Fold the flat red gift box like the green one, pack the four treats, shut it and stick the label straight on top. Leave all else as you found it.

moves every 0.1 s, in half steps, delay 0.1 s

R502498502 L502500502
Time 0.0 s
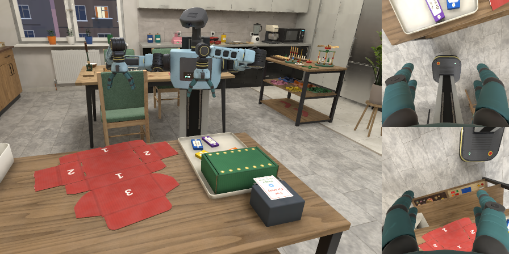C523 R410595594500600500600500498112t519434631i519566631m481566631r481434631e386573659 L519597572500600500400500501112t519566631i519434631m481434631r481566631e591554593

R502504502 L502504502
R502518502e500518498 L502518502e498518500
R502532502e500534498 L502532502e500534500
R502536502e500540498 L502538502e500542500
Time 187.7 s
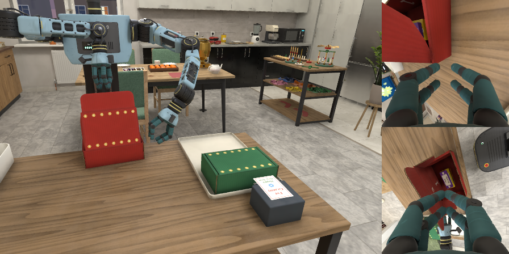C523 R413572515509595471504529596000t518493631i519505631m481508631r481495632e339514499 L467623490443578473575562521019t519518631i519482631m481482631r481518631e501543572

R527472496493472507500r500505498 L431540432506500517500
R535494483495474505500t500502499 L409542455503500510500
R560520460495470507500i500495498 L412536480
R569532451495468509500r500505497 L434522499
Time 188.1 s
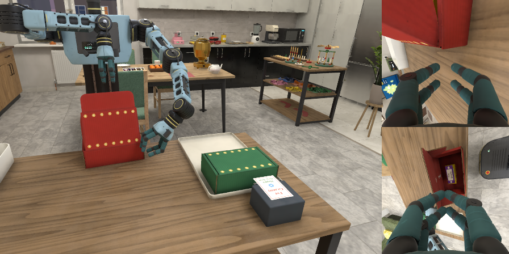C523 R419566513511594468484533593000t518493631i519505631m481508631r481495632e344510500 L458629476433571476567571523019t519518631i519482631m481482631r481518631e479554556

R554526463m500496498 L463510507
R526512485498490502500 L485502508
Rr500504498
Rr500504498
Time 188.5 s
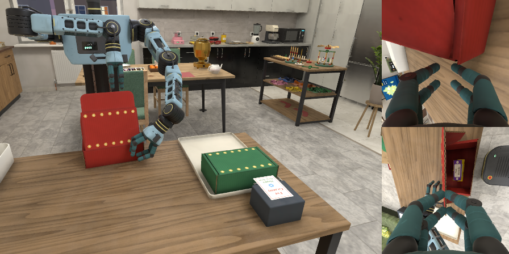C523 R429571507511594468469534589000t518493631i519505631m481508631r481495631e350513501 L450632475433570476567571523019t519518631i519482631m481482631r481518631e477556555

hold
hold
hold
hold
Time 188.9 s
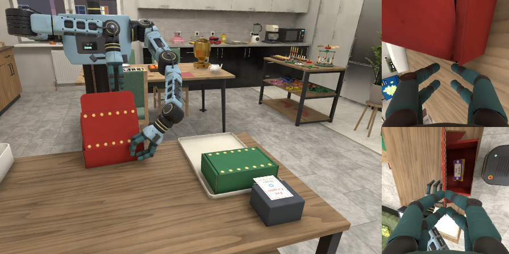C523 R429571507511594468469534589000t518493631i519505631m481508631r481495631e350513501 L449632476433571477567571523019t519518631i519482631m481482631r481518631e477556555

Rt500502499
Ri500496498
Rm500497498
hold
Rr500504498
Ri500496498
R498504498 L495498509
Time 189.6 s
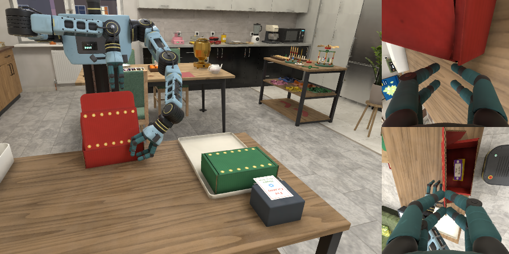C523 R429571507511594468470534589000t518492631i519505631m481508630r481495631e350513501 L449632476433571477567571523019t519518631i519482631m481482631r481518631e477556555

R501510496 L494496515
R503514494t500502499 L493498519
R505514495 L495498522
R499520508498500500500 L496498518
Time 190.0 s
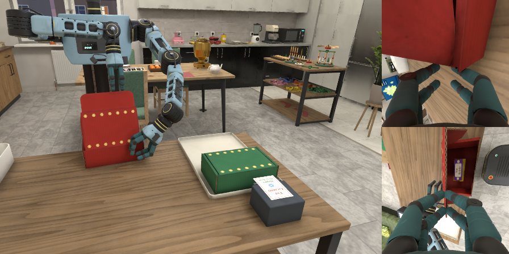C523 R430573505511594468470534589000t518492631i519505631m481508630r481495631e351514501 L449632478433571476567571523019t519518631i519482631m481482631r481518631e481555558

R490528527494500499500r500503498
R484538540492500497500t500502499i500498499
R484544542490500497500r500505498e508510501
R484548540490500497500e510510501
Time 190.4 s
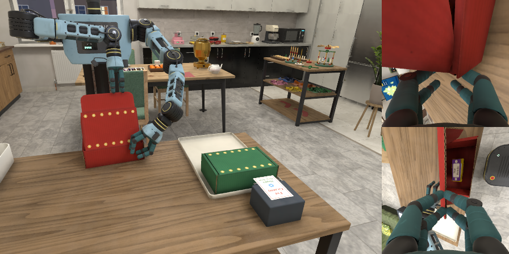C523 R428577510512593464470538588000t518491631i519504630m481508630r481495630e351515501 L448632479433571476567571523019t519518631i519482631m481482631r481518631e482555559

R485550538490500497500t500502499m500498499
R485552538490500497500i500498499m500499499r500503499
R485554536491500495500m500500499r500502499
R487558535488498496500m500501500r500502499
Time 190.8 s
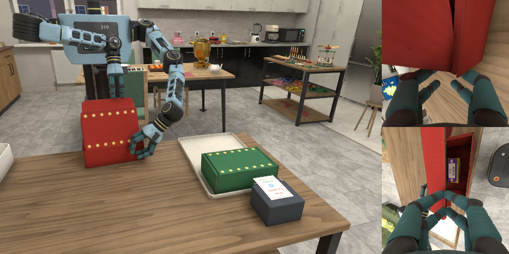C523 R426585516514590458471544585000t518492631i519505630m481506629r481496630e354517502 L448632479433571477567571523019t519518631i519482631m481482631r481518631e482555559

R488566531488498496500m500501500r500503498
R491576523486500496500
R492584515488500496500r500502498
R498586502487500494500m500499499
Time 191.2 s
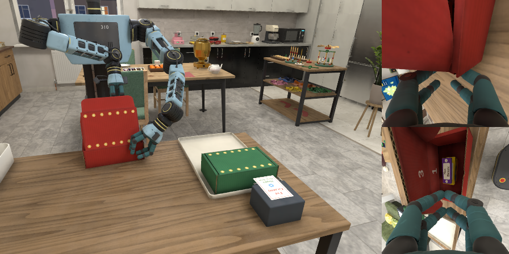C523 R424597521516586452472551581000t518492631i519505630m481509630r481495630e358522503 L448632479433571477567571523019t519518631i519482631m481482631r481518631e482555559

R501586492487500494500
R501564490t500501501i500502501m500503502r500497502
hold
R496510499498498500500
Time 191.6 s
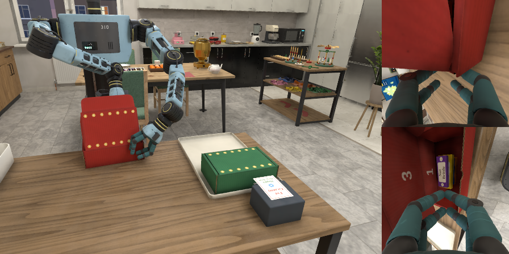C523 R425611519518582446474557578000t518492631i519507631m481511631r481493631e363531506 L449632479433571477567571523019t519518631i519482631m481482631r481518631e482555559

Rm500499500r500499500
Rt500501500i500499500m500497500r500501500
Rm500499500r500502500
Rt500508496i500489494m500489495r500512494
R497484508t500519488i500473482m500474483r500527482
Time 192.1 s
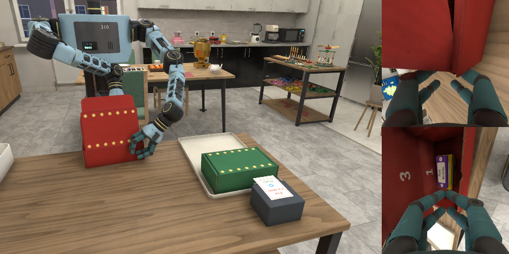C523 R425612519519582446473557577000t518493632i519507631m481510631r481493631e363531506 L448632479433571477567571523019t519518631i519482631m481482631r481518631e482555559

R493452521496502497500t500525483i500465472m500466474r500534473
R490420529t500517488i500474481m500475483r500525482
R490400527500502500500t500510494i500483489m500484491r500516490
R494392513506502503500t500503497i500492495m500494496r500506496
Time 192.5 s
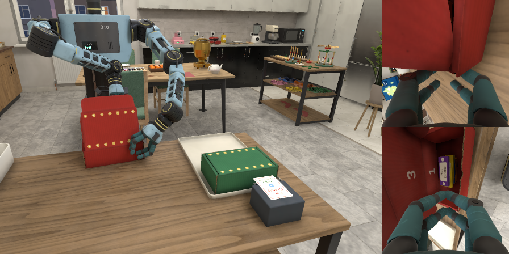C523 R424602523519581445474559577000t518495629i519505630m481507629r481497629e362526505 L448632479433571477567571523019t519518631i519482631m481482631r481518631e482555559

R498388500513502506500t500498501i500501500m500502500r500498500
R504394482521500507500t500499500
R512406459527500510500t500499500m500501500r500499500
R515428448527500508500
